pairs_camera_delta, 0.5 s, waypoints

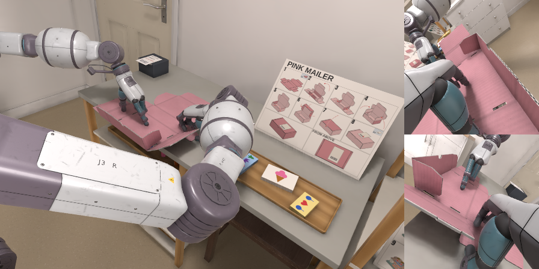R -43 3 1051, -18 73 66, -72 -55 42, 29, tips 24 23 133, 24 92 135, 9 54 93. L -271 -78 1097, -4 76 65, -77 -44 47, 81, tips 22 11 151, 22 -126 154, 9 -54 93. Base. Camera 641, 9 -79 -60

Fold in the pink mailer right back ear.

R: position x=-1 y=-9 z=-5 rotation rx=+5.5 ry=-3.8 rz=+5.9 grip=-1 thumb thumb_x=+0 thumb_y=+0 thumb_z=+1 index index_x=+0 index_y=+0 index_z=+0 middle middle_x=-1 middle_y=+0 middle_z=-1 | L: position x=-3 y=+11 z=+11 rotation rx=+0.7 ry=-1.1 rz=+1.1 grip=-14 thumb thumb_x=+1 thumb_y=-3 thumb_z=+0 index index_x=+4 index_y=+13 index_z=+3 middle middle_x=+0 middle_y=+0 middle_z=+0 | base forward=+0 left=+0 turn_left=+0.0
